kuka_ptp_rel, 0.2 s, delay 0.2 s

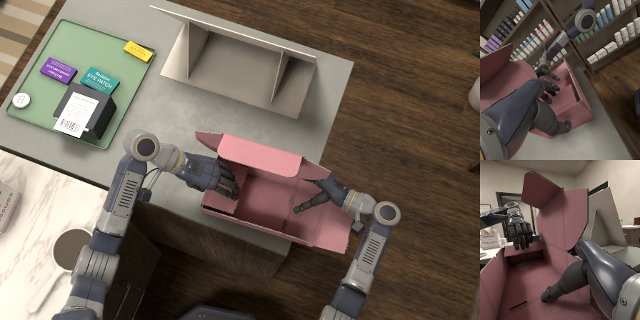R joints 22 35 -6 46 88 -88 -56, 551 -132 927, -14 85 -51, 72 44 53, 96, tips 20 -10 124, 23 101 125, 4 107 126, -13 107 122, -28 105 102. L joints 20 42 -30 72 72 -97 -72, 499 64 956, -1 -26 -97, 8 96 -26, 73, tips 15 -13 125, 21 -104 125, 4 -99 125, -12 -83 122, -28 -81 109. Torso joints 629. Base. Camera 190 -58 2096, 33 6 -94, 19 -98 0

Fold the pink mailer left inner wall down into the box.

L: PTP_REL {A1 -0.17, A2 0.18, A3 -1.03, A4 0.34, A5 -1.96, A6 0.11, A7 0.50}
L: GRIP(68.4)
L: SET_thumb({thumb_x 0.0, thumb_y -2.8, thumb_z -0.5})
L: SET_index({index_x 0.1, index_y 2.6, index_z 1.0})
L: SET_middle({middle_x 0.5, middle_y 2.5, middle_z -0.1})
L: SET_ring({ring_x 0.0, ring_y -17.4, ring_z 0.0})
L: SET_little({little_x 0.0, little_y -16.6, little_z -2.0})
